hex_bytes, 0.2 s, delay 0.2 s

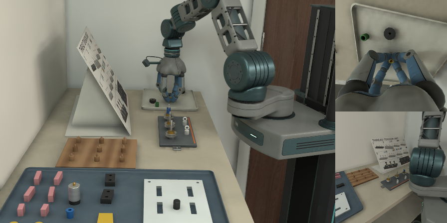R 29 480 1606, 0 100 0, 55 0 83, 8, tips 0 -13 157, 14 0 157, 0 14 158, -14 0 158. Base. Camera 504, 1 32 95, 100 -4 0

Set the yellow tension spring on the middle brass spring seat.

7FF80079B800800800FFF800800800800800800800800800800800800800800800
